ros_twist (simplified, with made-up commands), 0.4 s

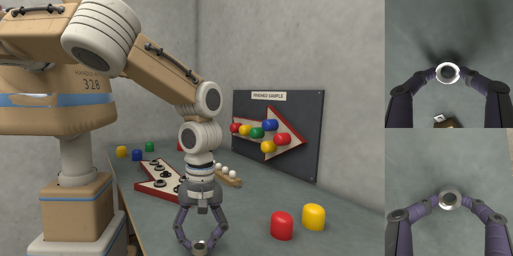R 429 -328 25, 0 0 -100, -100 0 0, 30, tips 0 -22 145, 0 24 146. L 457 449 24, 0 0 -100, 100 0 0, 29, tips 0 22 146, 0 -24 146. Base. Camera 421 -789 351, -2 99 -16, 100 2 0

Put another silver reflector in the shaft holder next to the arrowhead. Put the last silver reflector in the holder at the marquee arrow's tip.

right_twist: {linear: {x: -0.031, y: 0.129, z: 0.108}, angular: {x: 0.00, y: 0.00, z: 0.00}}
right_gripper: {position: 0.015}
right_thumb: {thumb_x: 0.000, thumb_y: 0.003, thumb_z: -0.001}
right_index: {index_x: 0.000, index_y: -0.004, index_z: -0.002}
left_twist: {linear: {x: -0.057, y: -0.132, z: 0.108}, angular: {x: 0.00, y: 0.00, z: 0.00}}
left_gripper: {position: 0.014}
left_thumb: {thumb_x: 0.000, thumb_y: -0.005, thumb_z: -0.002}
left_index: {index_x: 0.000, index_y: 0.007, index_z: -0.003}
cmd_vel: {linear: {x: 0.000, y: 0.000}, angular: {z: 0.000}}
